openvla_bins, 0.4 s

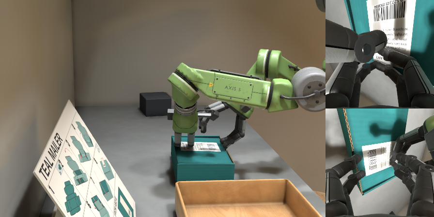R 149 75 1320, -59 79 18, -81 -56 -20, 63, tips 19 -41 147, 18 38 146, -18 38 146, -18 -39 146. L 64 96 1337, 2 66 75, -8 75 -65, 0, tips 19 0 143, 18 -8 147, -18 -9 148, -18 -1 142. Base. Camera 517, 2 -97 -26

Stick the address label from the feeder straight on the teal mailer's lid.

129 115 124 130 142 84 93 128 133 129 128 125 129 128 125 129 128 131 129 131 109 100 128 128 128 0 128 139 133 128 113 138 128 113 137 128 142 136 128 128 128
